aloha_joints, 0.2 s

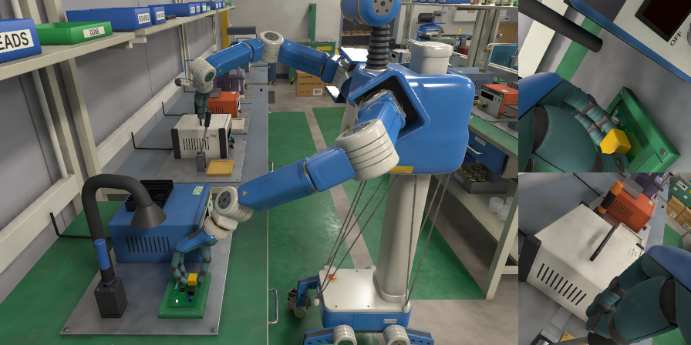R joints 103 45 -97 76 -97 102 -40, 662 -203 239, 14 0 -99, 0 -100 0, 0, tips 15 41 124, 22 51 126, 4 49 125. L joints 57 88 -84 97 45 -34 51, 587 488 35, 4 25 -97, -100 0 -4, 19, tips 15 -29 124, 22 -63 125, 4 -64 125. Torso joints 588. Base. Camera 396 1168 655, 3 -90 -44, -100 -2 -2
[1.001, 1.530, -1.470, 1.692, 0.784, -0.599, 0.893, 0.20, 0.015, -0.029, 0.124, 0.022, -0.063, 0.125, 0.004, -0.064, 0.125, 1.795, 0.779, -1.684, 1.329, -1.699, 1.787, -0.701, 0.00, 0.015, 0.041, 0.124, 0.022, 0.051, 0.126, 0.004, 0.049, 0.125, 0.588, 0.000, 0.000, 0.000]

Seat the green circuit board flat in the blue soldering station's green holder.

[0.989, 1.520, -1.468, 1.684, 0.764, -0.594, 0.907, 0.05, 0.016, -0.042, 0.121, 0.021, -0.056, 0.123, 0.004, -0.060, 0.124, 1.795, 0.779, -1.684, 1.328, -1.699, 1.787, -0.701, 0.00, 0.015, 0.044, 0.123, 0.021, 0.048, 0.125, 0.004, 0.049, 0.125, 0.588, 0.000, 0.000, 0.000]
